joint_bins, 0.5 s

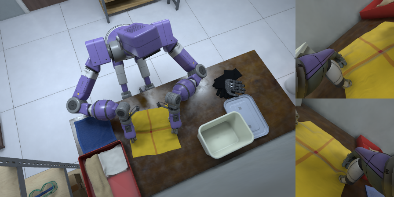R joints 93 47 -59 122 37 -91 66, 541 -151 15, 3 0 -100, 100 -9 3, 29, tips 16 24 124, 23 68 125, 6 68 124, -10 40 59. L joints 91 36 -55 113 36 -90 54, 569 97 16, 2 -1 -100, -100 9 -2, 50, tips 15 -15 125, 24 -80 125, 6 -80 125, -10 -40 66. Torso joints 266. Base. Camera 768 -129 1200, -33 11 -94, 33 94 0

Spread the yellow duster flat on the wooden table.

132 127 131 132 132 120 130 109 128 125 129 129 132 129 128 132 129 128 127 134 132 128 130 130 130 124 126 103 129 116 127 127 132 128 128 133 127 128 128 126 128 128 128 128
